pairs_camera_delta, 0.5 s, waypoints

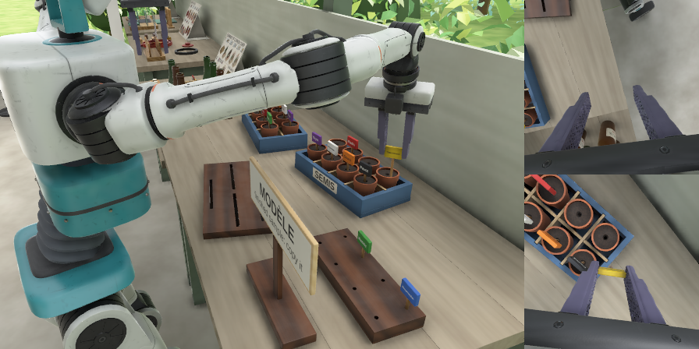R 302 -57 910, 14 76 63, 87 21 -45, 39. L -322 -368 1170, 2 88 48, -98 12 -18, 65. Base. Camera 563, -2 -87 -49

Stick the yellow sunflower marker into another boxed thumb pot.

R: position x=+10 y=-25 z=+45 rotation rx=+1.7 ry=+25.5 rz=+13.9 grip=-39 | L: position x=+0 y=+0 z=+0 | base forward=+0 left=+0 turn_left=+0.0
